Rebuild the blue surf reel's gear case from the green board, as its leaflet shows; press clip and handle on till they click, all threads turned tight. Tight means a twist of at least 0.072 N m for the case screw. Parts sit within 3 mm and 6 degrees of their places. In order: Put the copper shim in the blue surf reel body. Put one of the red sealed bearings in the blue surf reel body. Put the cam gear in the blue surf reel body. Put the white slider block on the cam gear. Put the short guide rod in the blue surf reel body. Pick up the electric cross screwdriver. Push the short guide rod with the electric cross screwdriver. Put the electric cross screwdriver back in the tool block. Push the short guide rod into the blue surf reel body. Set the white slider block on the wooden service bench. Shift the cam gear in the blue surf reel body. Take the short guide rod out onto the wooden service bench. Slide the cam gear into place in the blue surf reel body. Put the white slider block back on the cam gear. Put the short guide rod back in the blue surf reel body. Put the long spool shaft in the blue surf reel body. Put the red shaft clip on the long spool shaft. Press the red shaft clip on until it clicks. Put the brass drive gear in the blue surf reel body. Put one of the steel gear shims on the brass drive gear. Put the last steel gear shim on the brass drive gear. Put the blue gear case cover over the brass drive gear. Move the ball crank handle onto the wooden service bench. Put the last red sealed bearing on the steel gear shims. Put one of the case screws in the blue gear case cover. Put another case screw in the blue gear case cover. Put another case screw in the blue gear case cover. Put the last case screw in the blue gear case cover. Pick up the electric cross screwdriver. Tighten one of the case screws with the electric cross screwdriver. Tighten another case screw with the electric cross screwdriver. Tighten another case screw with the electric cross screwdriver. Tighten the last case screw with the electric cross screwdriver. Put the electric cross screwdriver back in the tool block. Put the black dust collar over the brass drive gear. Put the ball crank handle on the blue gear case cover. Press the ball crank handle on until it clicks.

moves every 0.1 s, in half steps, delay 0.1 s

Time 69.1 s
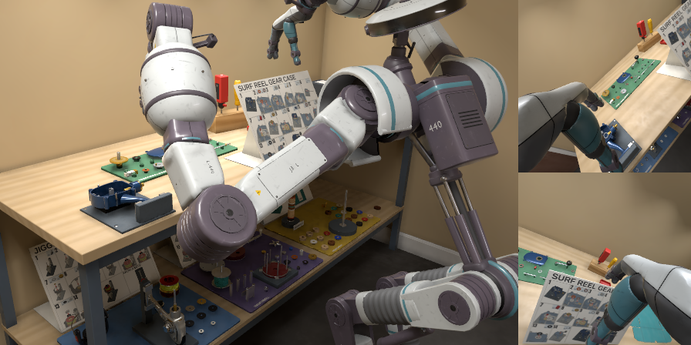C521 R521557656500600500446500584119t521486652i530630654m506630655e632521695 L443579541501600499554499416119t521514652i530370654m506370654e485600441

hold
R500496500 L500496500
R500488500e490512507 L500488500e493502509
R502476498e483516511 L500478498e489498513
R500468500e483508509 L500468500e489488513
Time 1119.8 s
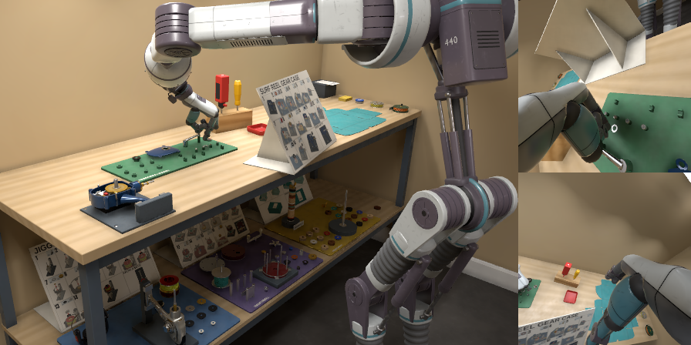C521 R540503693500600500456500590119t521486652i530630654m506630655e644497718 L454635676496598520402500480000t529446600i526441653m508446593e450531568

L500516500e501506506
L500512500
hold
L500504500
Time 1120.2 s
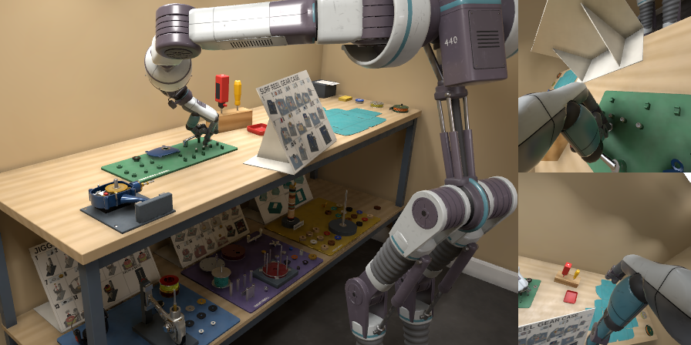C521 R540503693500600500456500590119t521486652i530630654m506630655e644497718 L454639676496598520402500480000t529446600i526441653m508446593e450532568

hold
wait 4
L500502500
L503502504
L505502507
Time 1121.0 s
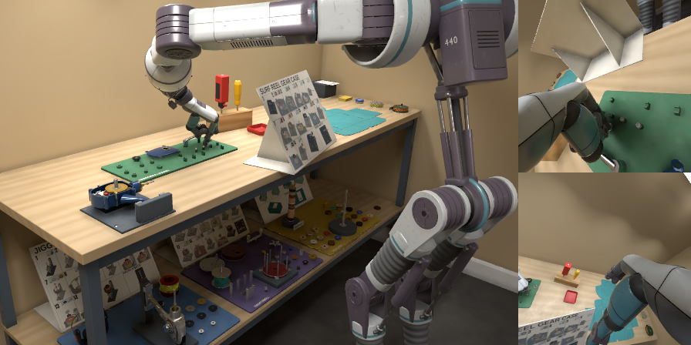C521 R540503693500600500456500590119t521486652i530630654m506630655e644497718 L455639676496598520402500480000t529446600i526442653m508446593e450532569

L510502510
L515504513
L518504517
L518504519
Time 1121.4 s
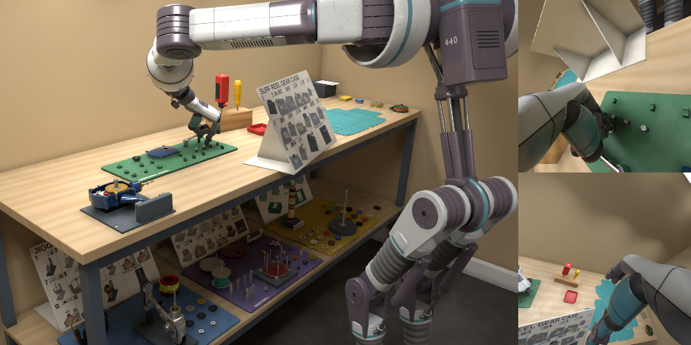C521 R540503693500600500456500590119t521486652i530630654m506630655e644497718 L457639678496598520402500480000t529446600i526444652m508446593e450532570

L518504519i499496501
L518504517
L516504517
L513504514
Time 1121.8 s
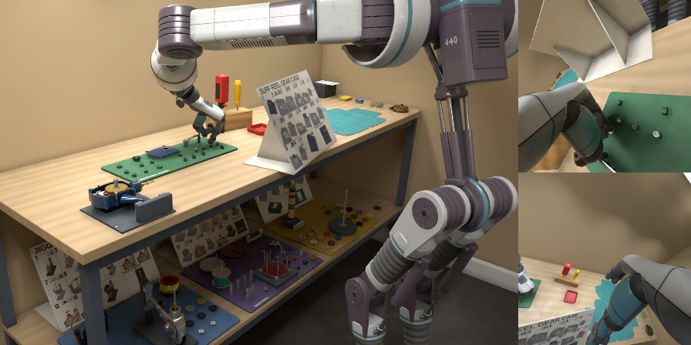C521 R540503693500600500456500590119t521486652i530630654m506630655e644497718 L460639682496598520402500481000t529446600i527446651m508446593e450533573

L510504508
L505504505500500500500i499494503
L503504504i499493503
hold
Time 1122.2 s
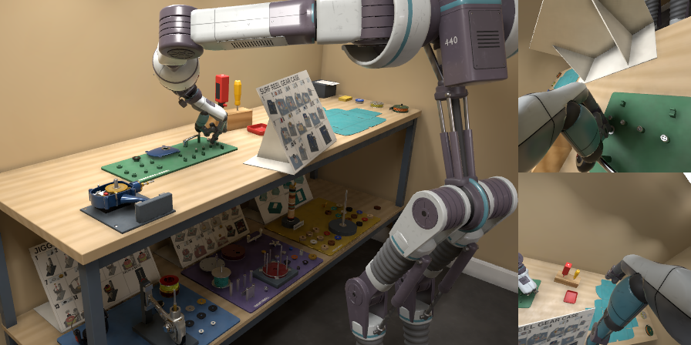C521 R540503693500600500456500590119t521486652i530630654m506630655e644497718 L462639683496598520402500480000t529446600i527446651m508446593e451533574

Li499493502
hold
L502502502
L500496502i498493503
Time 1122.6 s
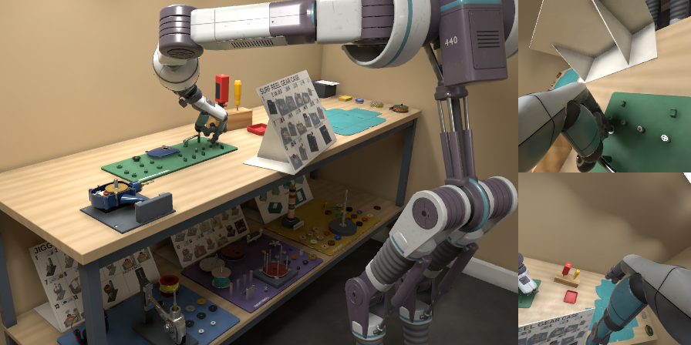C521 R540503693500600500456500590119t521486652i530630654m506630655e644497718 L462639683496598520402500480000t529446600i527445651m508446593e451533574

L500482500
L500464500i499498501
L500440500i500502499
L500416500
